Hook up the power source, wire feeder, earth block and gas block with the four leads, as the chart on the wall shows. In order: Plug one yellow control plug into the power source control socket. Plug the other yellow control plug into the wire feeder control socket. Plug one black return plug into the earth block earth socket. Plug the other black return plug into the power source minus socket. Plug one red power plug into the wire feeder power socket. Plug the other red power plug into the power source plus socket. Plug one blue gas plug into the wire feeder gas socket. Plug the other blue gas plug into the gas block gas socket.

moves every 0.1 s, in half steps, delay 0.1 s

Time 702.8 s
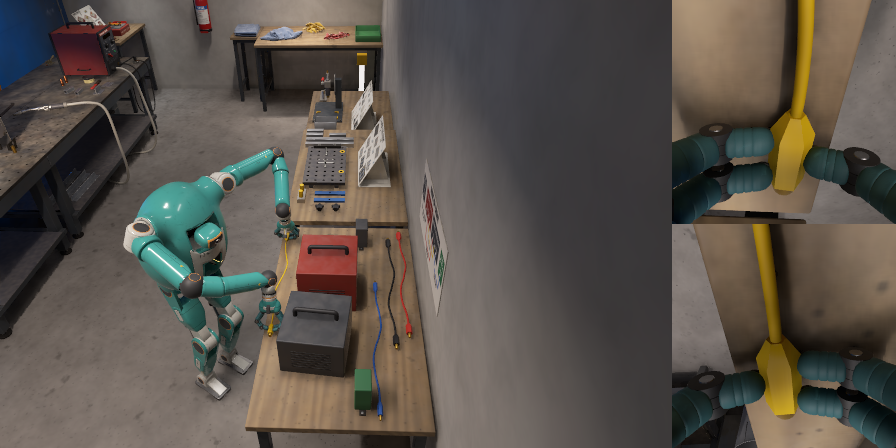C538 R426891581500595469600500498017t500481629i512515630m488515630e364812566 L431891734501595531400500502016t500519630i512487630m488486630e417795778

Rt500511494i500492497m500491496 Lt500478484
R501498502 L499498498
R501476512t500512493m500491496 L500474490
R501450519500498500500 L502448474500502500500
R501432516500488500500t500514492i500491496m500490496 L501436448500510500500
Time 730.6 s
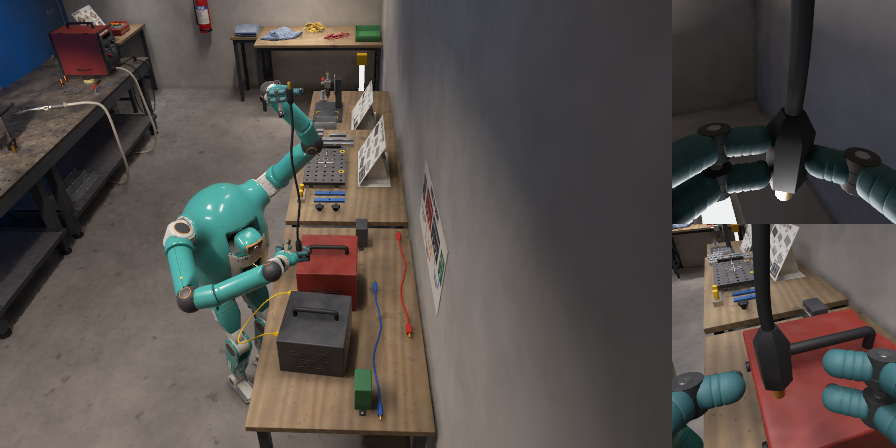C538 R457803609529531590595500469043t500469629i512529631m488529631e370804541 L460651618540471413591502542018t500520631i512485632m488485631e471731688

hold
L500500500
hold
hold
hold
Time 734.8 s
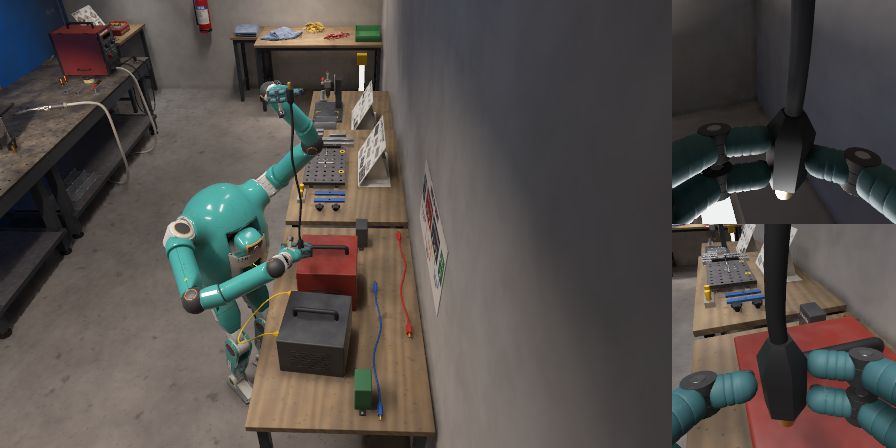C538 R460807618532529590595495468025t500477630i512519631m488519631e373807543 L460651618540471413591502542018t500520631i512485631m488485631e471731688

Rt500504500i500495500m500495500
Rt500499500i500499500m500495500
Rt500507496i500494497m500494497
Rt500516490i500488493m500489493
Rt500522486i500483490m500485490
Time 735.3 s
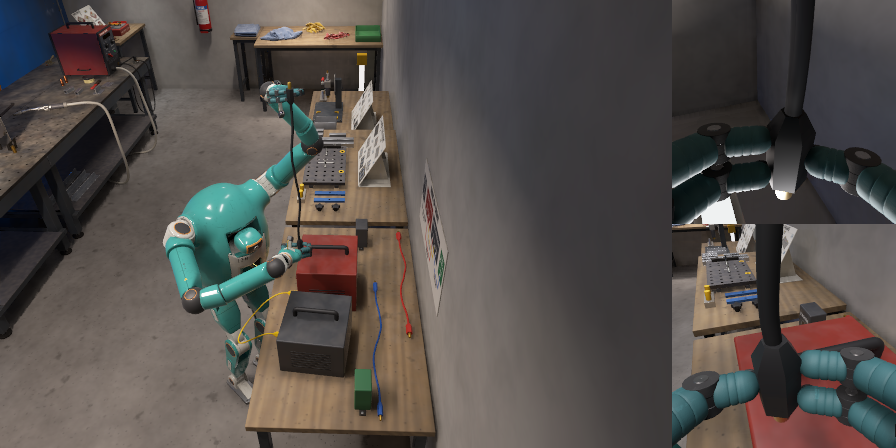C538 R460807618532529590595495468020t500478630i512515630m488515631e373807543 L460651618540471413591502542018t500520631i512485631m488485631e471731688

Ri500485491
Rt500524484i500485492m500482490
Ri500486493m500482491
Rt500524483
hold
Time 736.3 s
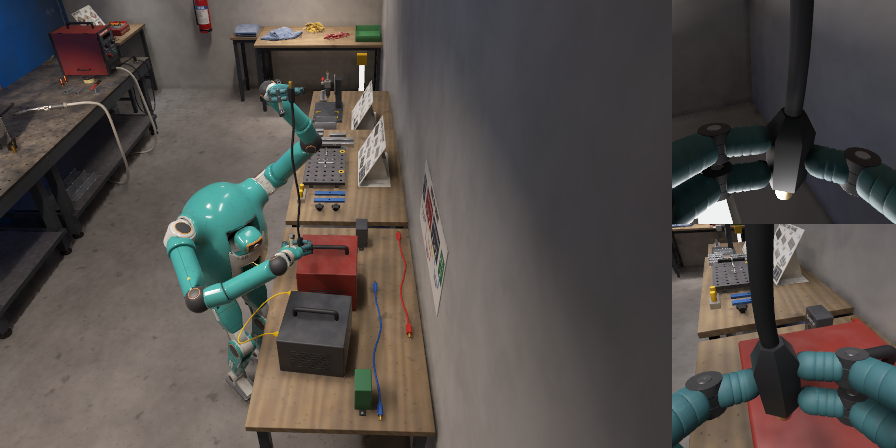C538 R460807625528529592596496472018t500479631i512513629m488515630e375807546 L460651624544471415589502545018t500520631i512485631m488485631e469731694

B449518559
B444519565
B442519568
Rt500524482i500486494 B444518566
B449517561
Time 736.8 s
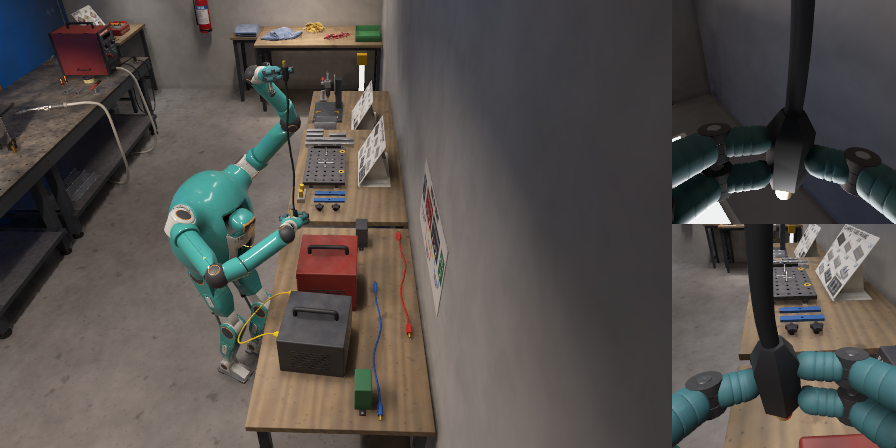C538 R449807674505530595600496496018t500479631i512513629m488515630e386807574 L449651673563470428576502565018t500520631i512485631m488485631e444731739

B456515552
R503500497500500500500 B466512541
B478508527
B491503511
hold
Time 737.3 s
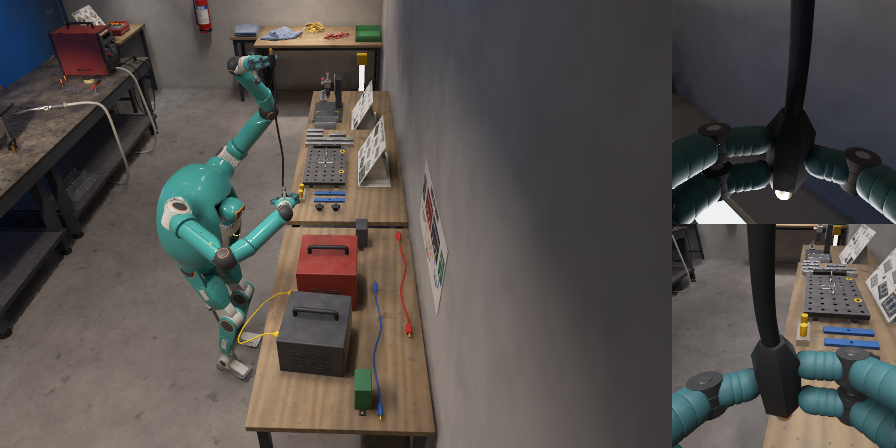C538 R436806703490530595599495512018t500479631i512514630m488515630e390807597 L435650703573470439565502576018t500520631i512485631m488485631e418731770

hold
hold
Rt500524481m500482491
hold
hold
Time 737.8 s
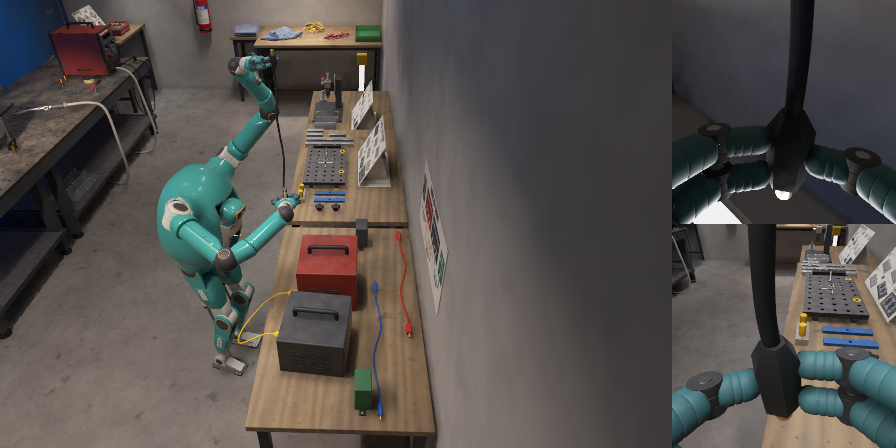C538 R437806702490530595599495511018t500479631i512514630m488515630e390807597 L437650701573470438565502576018t500520631i512485631m488485631e418731770

hold
hold
hold
R503506497496496495500 L500528506503498508500
R509514490490492491500 L503562509505494515500
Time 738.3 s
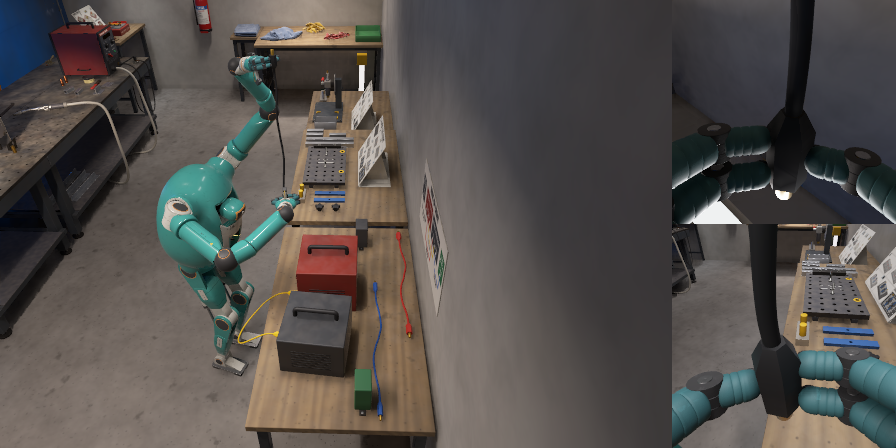C538 R437807702490530595599495512018t500479631i512514630m488516631e390807597 L437651701573471438565502576018t500520631i512485631m488485631e418731770

R514520487487490487500 L508588512510492522500
R516522484484488484500 L508600516511492526500
R516522484484488484500 L506606517512490528500
R514522485484488484500 L504604518510490528500
R515522482483488482500 L505604515512490528500
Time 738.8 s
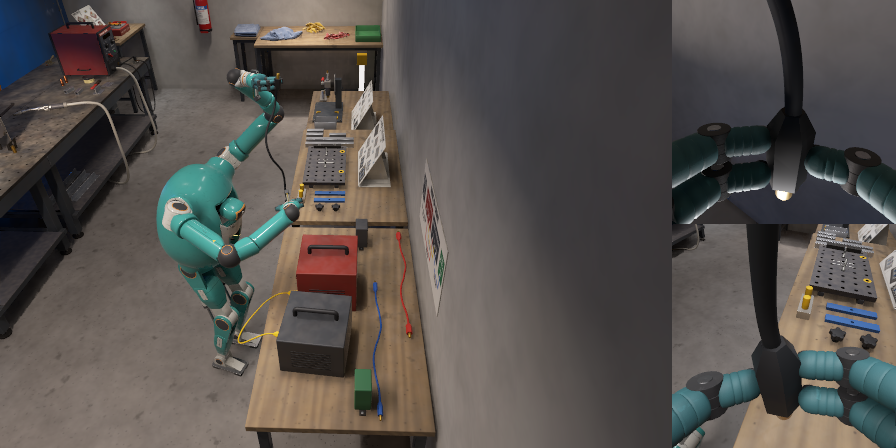C538 R441813697485543589596485523018t500479631i512514630m488516631e393805600 L438677706582493443557509581018t500520631i512485631m488485631e422737776

R517522481481486483500 L507606514512490528500e505518534
R516524484482486485500t500524480 L507606514511492526500e493512553
R514524487484488484500 L506604517512492528500e486508558
R514524485484488484500 L506604517512490528500e486508551
R515520482483488482500 L505602515512490528500e486508545
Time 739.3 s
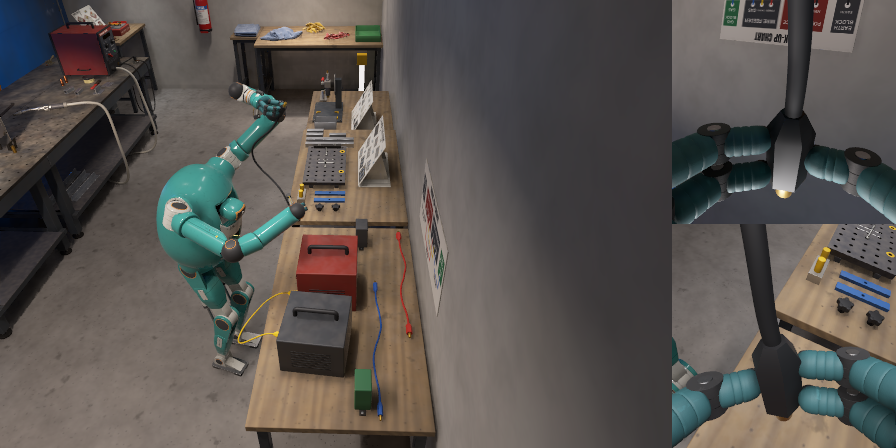C538 R445820693483559579589475538018t500479631i512514631m488516631e396801603 L440707710585520451547514587018t500520631i512485631m488485632e423742787

R515524482482488485500 L507606514510492528500e488512540
R516522484484488484500 L505604515510492528500e496516531
R514526487484486484500 L508606516512490528500t500478485i500521480m500514495e505520520
R516524484484486484500 L508606516512490528500e498516524
R515522482483488482500 L507604514509492526500e495516527
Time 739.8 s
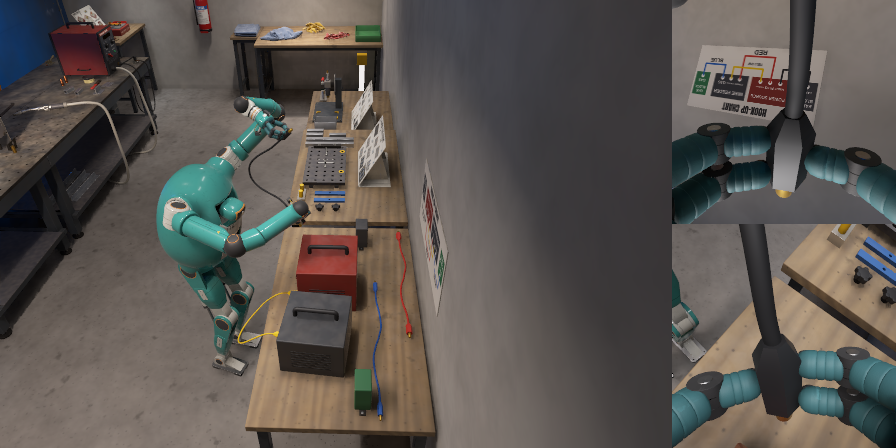C538 R449827688484573566579469553018t500479631i512514631m488516631e398798607 L442737715581545462535515592018t500520631i512485631m488485632e421746797

R514524485484488484500 L507606514509492526500
R511526483482488485500 L508608516512490528500
R511520483483488482500 L508602516512490528500
R505522484484488484500 L508604516512490528500
R499526485484488484500 L507606514510492528500
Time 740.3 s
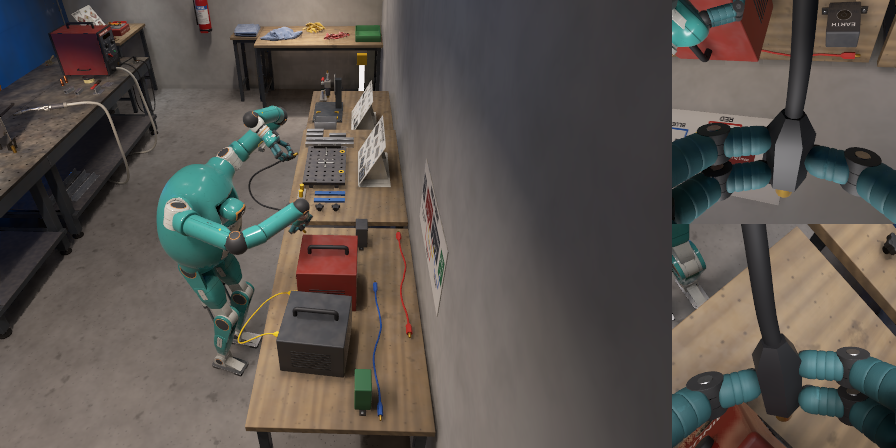C538 R453834683490584553566466567018t500479631i512514631m488516631e400795608 L444767719569568474523514596018t500520631i512485631m488485632e422752802

R493524486484486484500 L507606514509492526500
R488524485484486484500 L508606516511490526500e511530509
R486524484484488484500 L508606516511490526500
R484524484484488484500 L507604514509490526500
R482528479483488487500e490490484 L509606514509490526500
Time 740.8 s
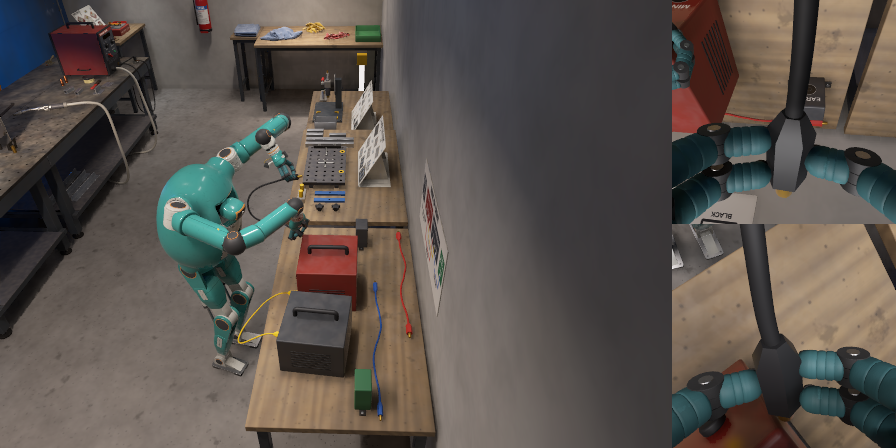C538 R451841679499592539551467579018t500480631i512514631m488517631e398794606 L446797724551585487511508599018t500520631i512485631m488485632e426762804

R481530475483490487500 L509606514511492526500
R482532472483490487500t500521481m500477489 L508606512511492526500
R481532469481492488500t500519484i500481489m500474487 L507604508508492523500
R480534467481492488500i500479488m500473486 L506606506506494517500
R478536465482494489500t500517490i500477485m500473486 L510604503504496511500
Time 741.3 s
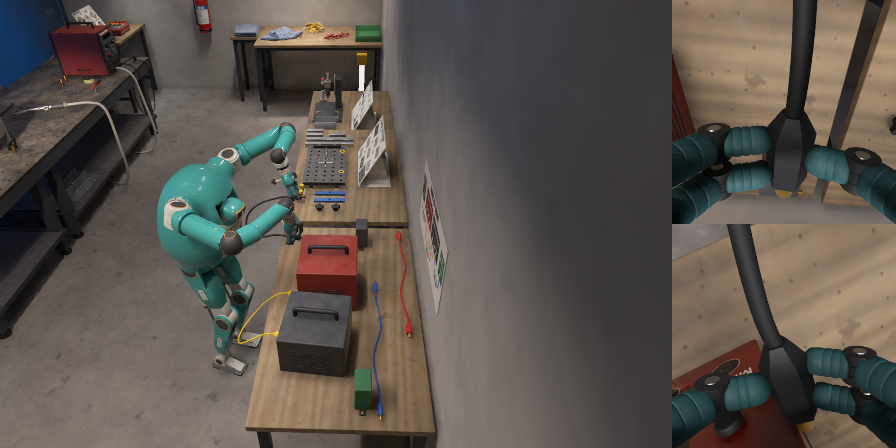C538 R447847676510596525535473590020t500484627i512519635m488524633e396792603 L448827729531595498502502600018t500520631i512485631m488485631e431775804

R477538464482494489500 L529596498
R476536462483494489500 L553584494
R478536461483496489500 L576566495
R482524479485492486500t500519486i500480486m500478488 L594546495
R483524487484490484500 L601538499500500500500
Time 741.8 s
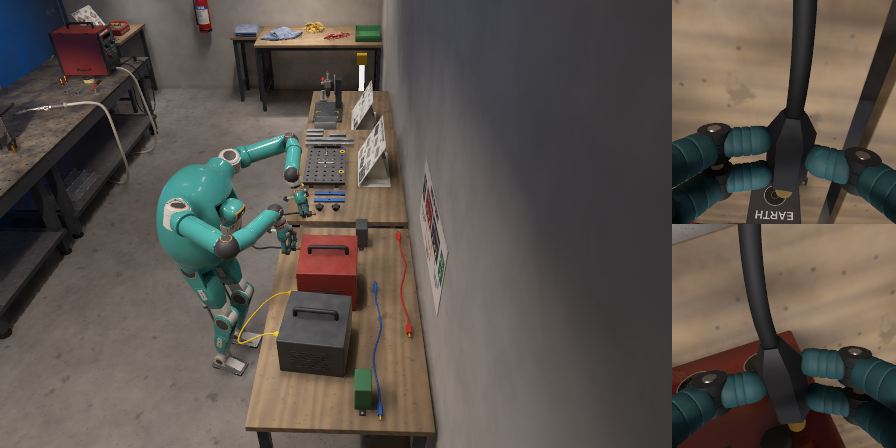C538 R441856668522597511522484596019t500482630i512516633m488519632e393793598 L461850728527596500501500600018t500521631i512485631m488485631e434788803

R483528487484488484500 L604538500
R482534485484488484500i500482488m500479489 L605538498
R486542484485488486500 L602540495
R491556486487490487500 L592552496
R497566491490492491500 L580564498
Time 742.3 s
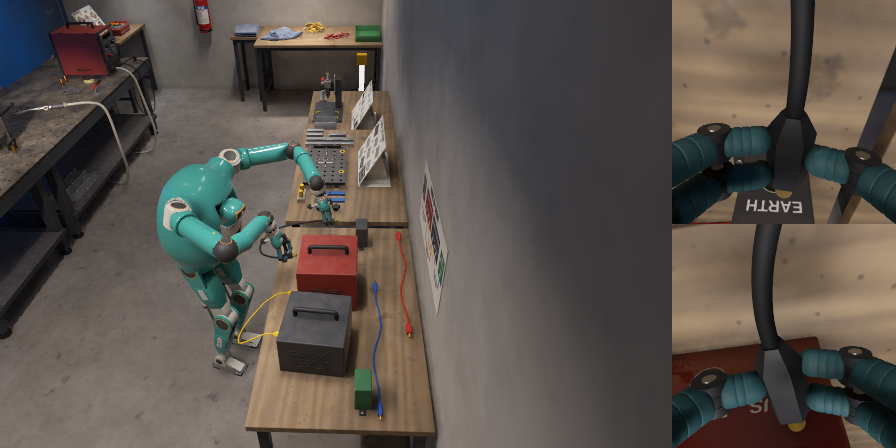C538 R438865665536593500510497599019t500482629i512516633m488520632e391795597 L489862728526596500501500600018t500521631i512485631m488485631e438796795

R502564495494494496500 L557568499
R508552499497498499500e503526509 L531562498
R506538500t500520485e503516508 L515550499
R504524501 L508536499
R500514500 L504518499
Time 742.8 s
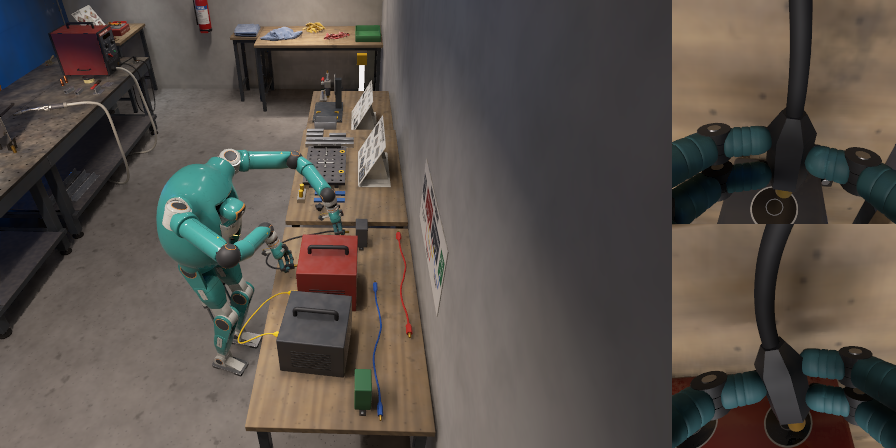C538 R439879664539592497507500600019t500482629i512516633m488520632e392804598 L500878728527596500501500600018t500521631i512485631m488485631e440806787

R500504500
hold
L500500500
Ri500482489
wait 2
R508496497503514514500 L514496493501500496500
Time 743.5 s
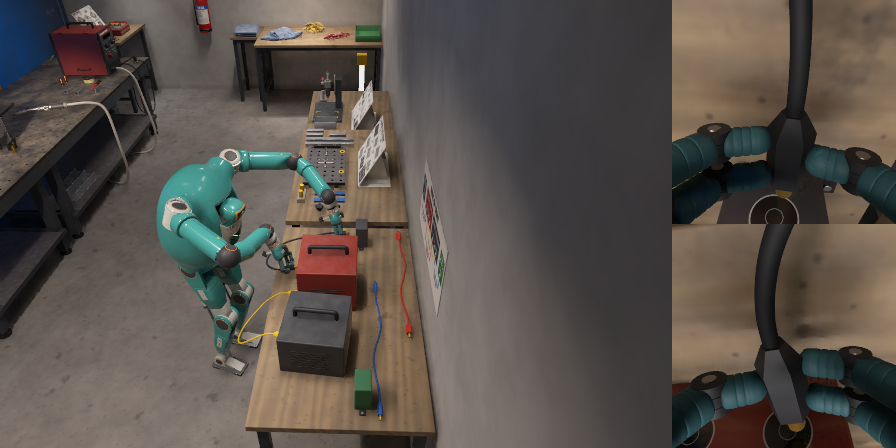C538 R439880664539592497507500600019t500482629i512516633m488520632e392805599 L501880727527596500501500600018t500521631i512485631m488485631e440807786

R518494496503526527500t500520484m500479490 L528492488500500494500
R521494499503518520500 L531494491501500496500
R519498500501506508500 L525500498
R518498498501500502500 L518500498
R516498499 L517498500
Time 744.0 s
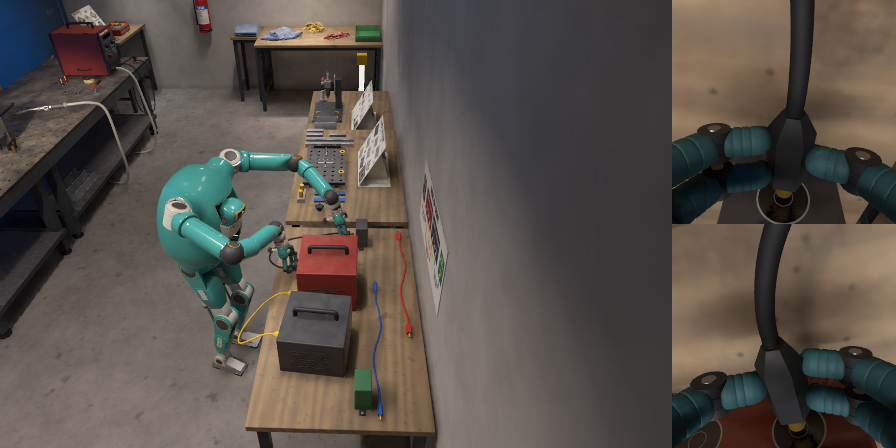C538 R443880663525597494520501598019t500482628i512516633m488520632e395804602 L507879726530595500501500600018t500521631i512485631m488485631e441808782

R509500501i500483490 L511498501
hold
hold
hold
L502500499
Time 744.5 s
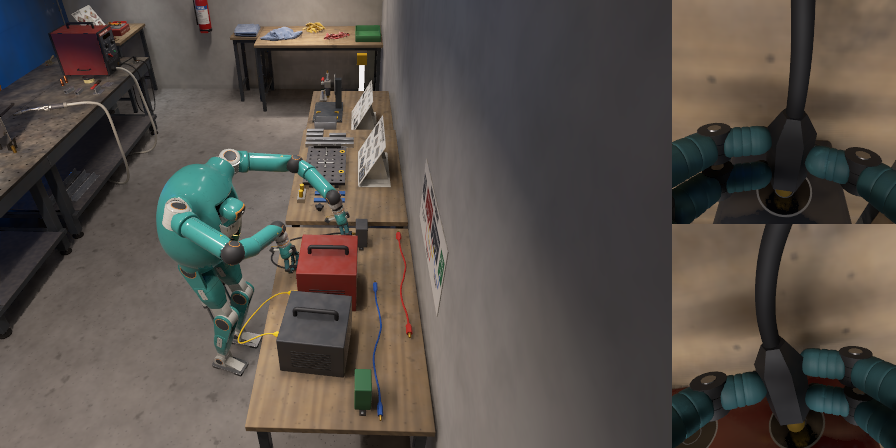C538 R444880663525597495520500598019t500482628i512516633m488519632e396804603 L509879726530595500501500600018t500521631i512485631m488486631e442808781

L504500499
hold
hold
hold
R492498501t500520483i500483490
R481498500
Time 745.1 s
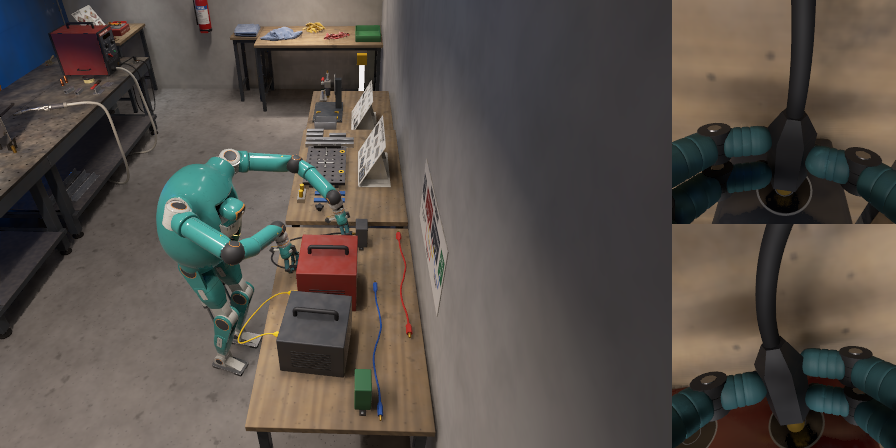C538 R444880663525597495520500598019t500482628i512516633m488519632e396804603 L509879726530595500500500600018t500521631i512486631m488486631e442808780

R483502500
hold
R498500501
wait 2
R500500500500498500500
R504500499500496500500
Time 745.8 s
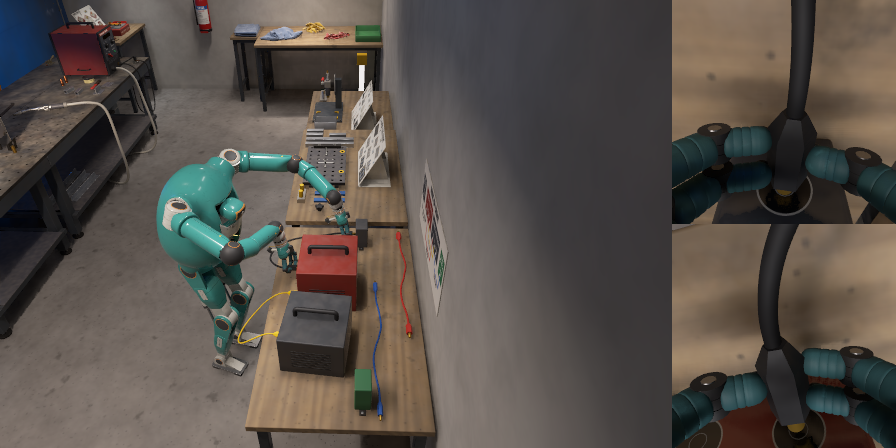C538 R442880663525597495520500598019t500482627i512517633m488520633e395804602 L509879726530595500500500600018t500521631i512486631m488486631e442808780

R508500497
R510500499
R511500501
R513498500
hold
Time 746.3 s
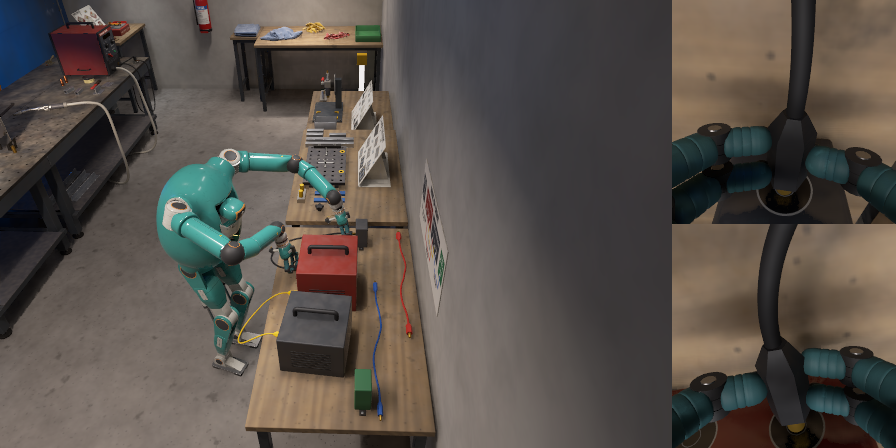C538 R444880663525597495518500598019t500482627i512517633m488520633e395804603 L509879726530595500500500600018t500521631i512486631m488486631e442808780

hold
R500500500500498500500
hold
hold
R508498499 L508500499
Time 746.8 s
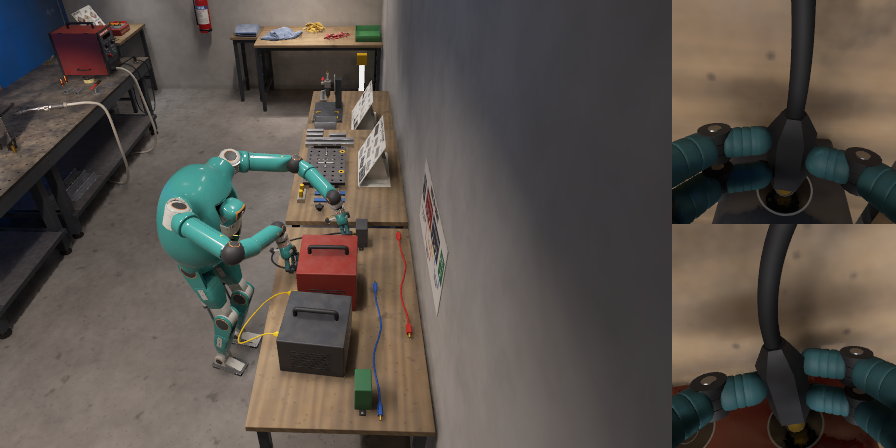C538 R445880663525597495518501598019t500482627i512517633m488520633e395804603 L509879726530595500500500600018t500521631i512486631m488486631e442808780

R518498498 L518500498
R523498500t500520483i500483491m500480490 L523498499
R525498500 L525498498
R527498499 L527500499
R527496499 L532498500t500477484i500520482m500513497
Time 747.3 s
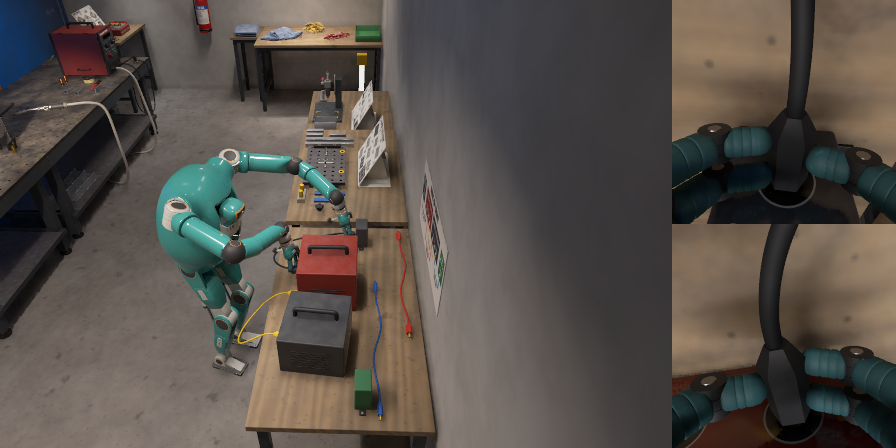C538 R448880663525597495518501598019t500483627i512517634m488520633e396804604 L512879726530596500500500600018t500521631i512486630m488486631e442809777

R527496499 L527500499
R521498499 L521498499t500477483i500517490m500518489
R509498501 L515498499e502490499
R502498499 L506498500
R494498500 L500498500
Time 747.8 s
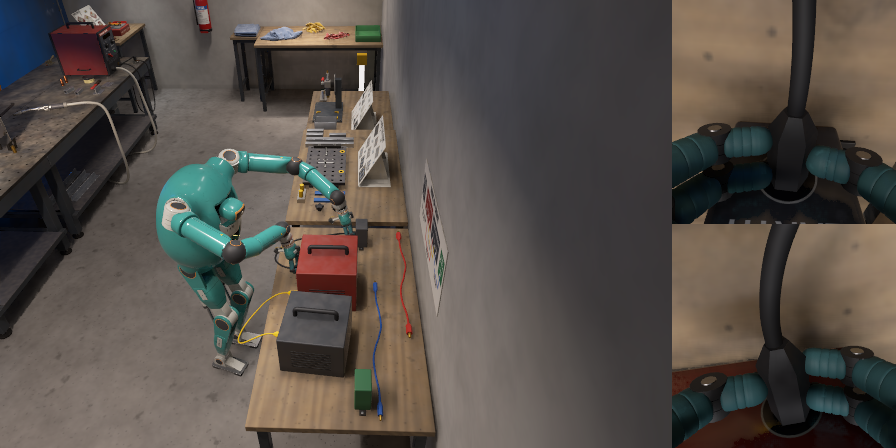C538 R449880662525597495517501598019t500483627i512517634m488520633e397805605 L513879725530595500500500600018t500521631i512486631m488486631e443808775

R488498502 L494498500
R488498502 L494498500
L494498500
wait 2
R490498501t500511493i500490496m500489496 L496500499t500487492i500509495m500510495
R492498501t500500501i500499500m500499500 L497500499t500500501i500501500m500501500
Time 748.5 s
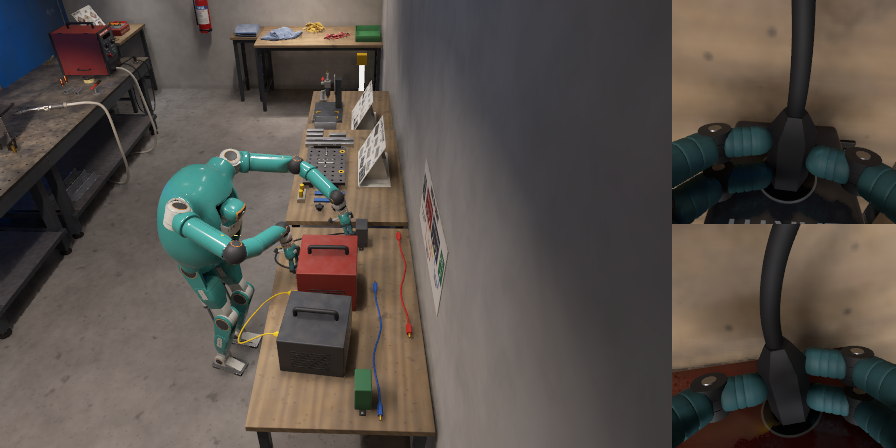C538 R449880662525597495517501598019t500483627i512517634m488520633e396804604 L513879726530595500500500600018t500521631i512486631m488486631e443808777

Rt500498500i500501500m500501500 Lt500502500i500499500m500499500
Rt500497499i500502499m500503499 Lt500503500i500497500m500497500
Rt500497499i500503498m500504499 Lt500504499i500496500m500495500
R497496499t500493501i500509498m500507499 L498498501t500506499i500492500m500491500
R489474499t500489502i500512497m500509499e497478492 L494484502t500511498i500487499m500486499
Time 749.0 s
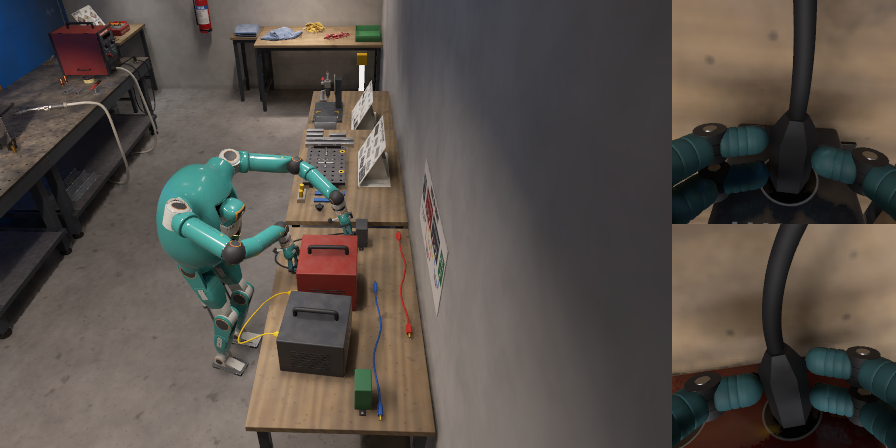C538 R448880663525597495517500598026t500479627i512521634m488523633e396804604 L513879725530595500501500600026t500525631i512482631m488483631e442808777

R477448495500502500500t500491502i500509497m500506498e492462484 L486468503t500507499m500489500
R466434474501506502500t500495501i500504498e475456464 L478456503t500502499i500493500m500493500
R459434449503510501500i500500499e459456449 L472454505
R458442428501512502500 L471450508t500498500i500499500
R461452418501514504500 L468452511
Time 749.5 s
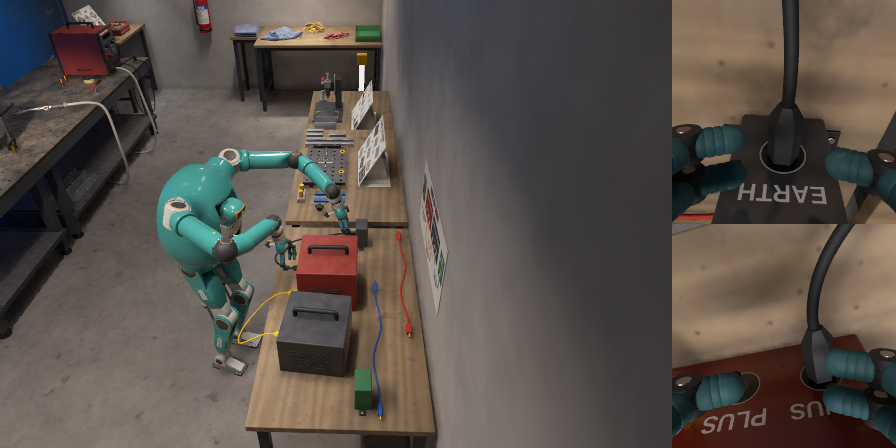C538 R440865655525597494523500597044t500469629i512530631m488530631e391795596 L507869726531595500501500600044t500532629i512471631m488471631e442803782

R464456415501514504500 L469452513
R464456413501514502500 L467452516500500500500
R463456411501516502500 L466454518
R465458411501516502500 L466456518500500500500
R466458412501514504500 L466456518
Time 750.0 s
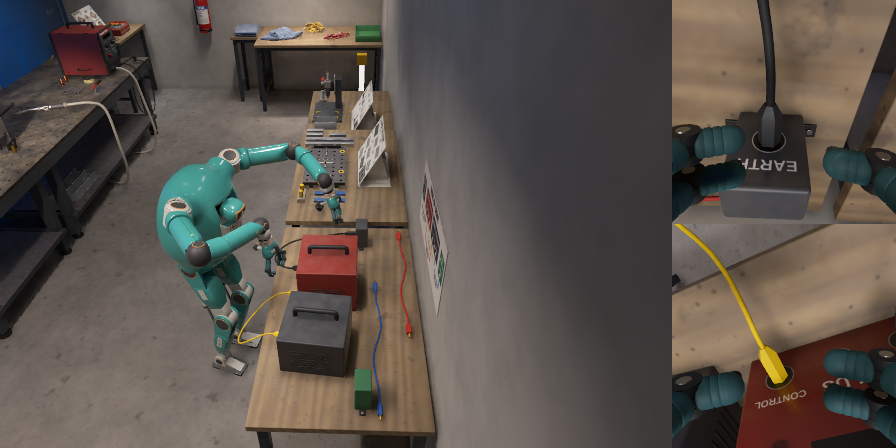C538 R430853631522597492536499593044t500469629i512530631m488530631e371786581 L498856731531595500501500600043t500531630i512471631m488471631e439796792

R466456414501514504500e420462470 L467456520500500500500
R464456415501514502500 L467456520
R464458413501516502500 L467456520
R463458411501516502500 L466456518500500500500e482468527
R463458411501514502500 L466458518
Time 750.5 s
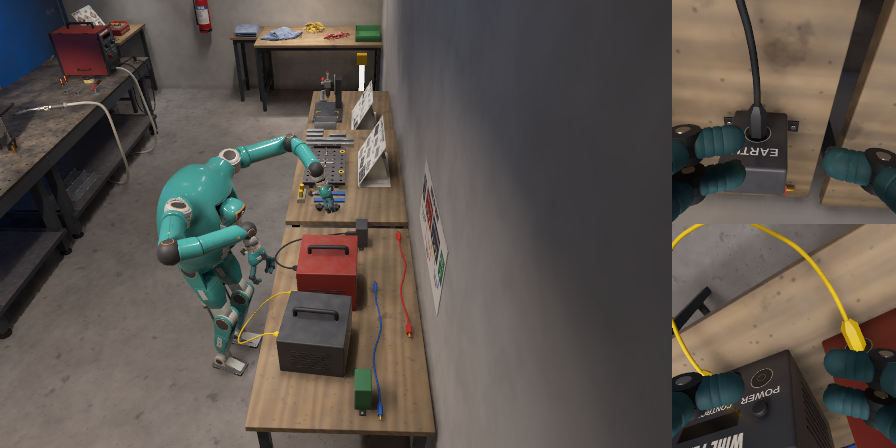C538 R420842607519598491549499587044t500469629i512530631m488530631e349777573 L489844736532595500501500600043t500531630i512471631m488471631e435789802

R464456413501514502500 L466456518500500500500
R464458413501516504500 L466458518
R466456412501516504500 L467456520502500499500
R466456412501514502500 L467456520
R463458411501514502500 L466456518500500500500
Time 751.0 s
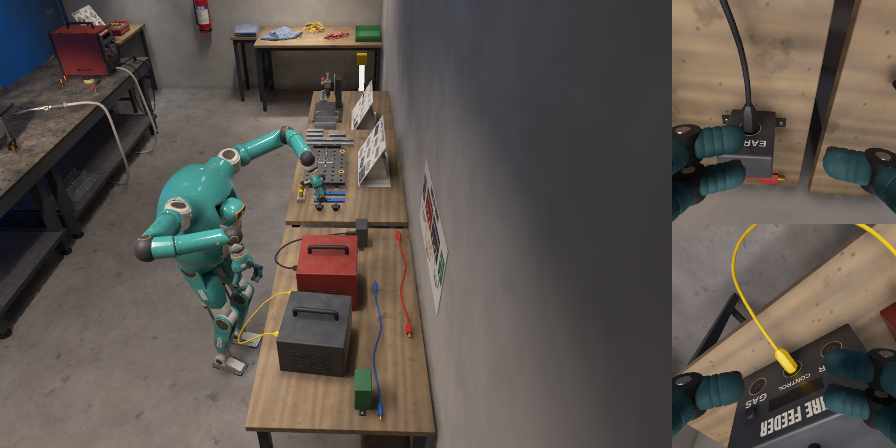C538 R410830583515598490560499580044t500469629i512530631m488530631e330772572 L479832741533594500501499600043t500531630i512471631m488471631e430782809

R463458411501516502500 L466456518
R464456413499516503500 L465456521500500500500
R464458413499514503500 L466456518
R463458411501514502500 L466456518500500500500
R464458413501516502500 L466456518
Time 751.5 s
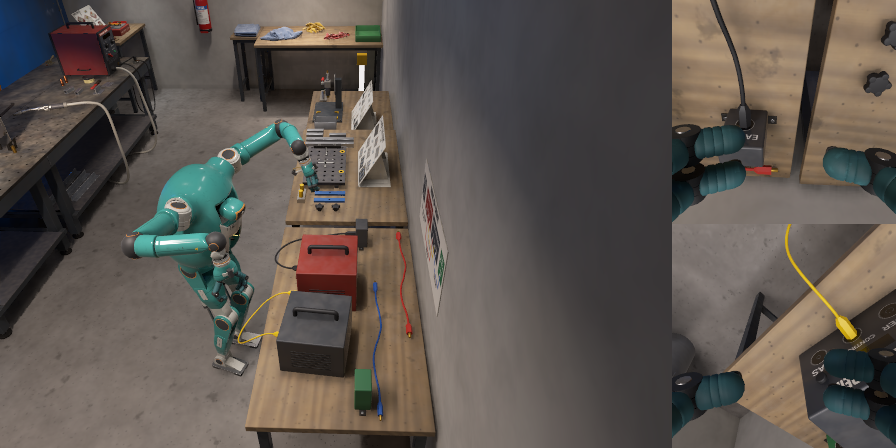C538 R399818559512599488571499571044t500469629i512530631m488530631e319770573 L470820746533594500501500600043t500531630i512471631m488471631e423776815

R464458413501516502500 L467458520
R465460417499514503500 L468460517500500500500
R472466431499512503500 L474464515
R480474448499508503500 L481474511
R488486472498504501500 L489486506502502499500
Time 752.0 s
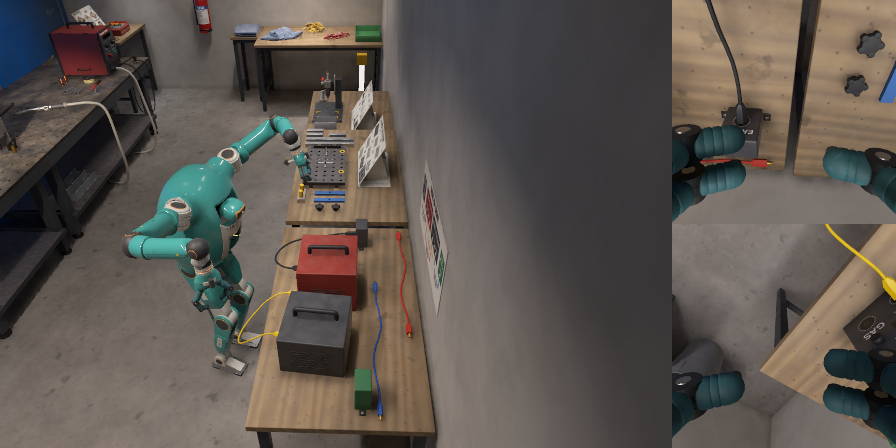C538 R390807537509599488579500561044t500469629i512530631m488530631e319769574 L461809751534594499501500600043t500531630i512471631m488471631e417771820

hold
L500500500500500500500
hold
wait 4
L498500501
hold
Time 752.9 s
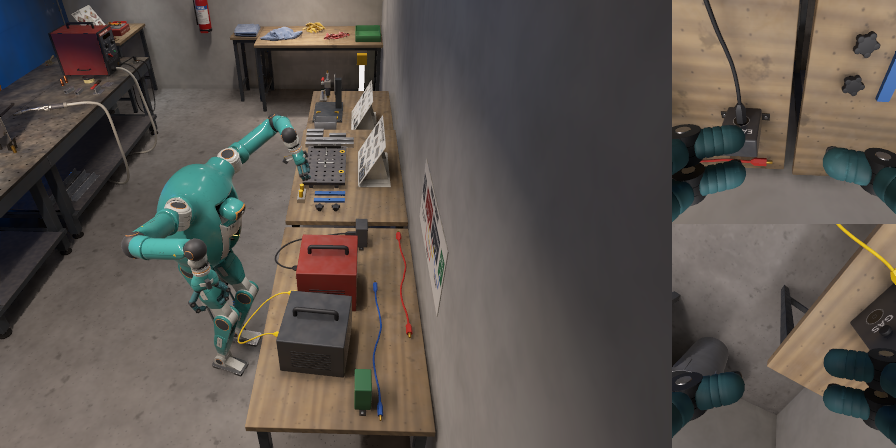C538 R389806535509599487580501560044t500469629i512530631m488530631e320769573 L461808751534594500502500600043t500531630i512471631m488471631e416770821

hold
hold
B501499502
B502496508
B504491518
B507487528
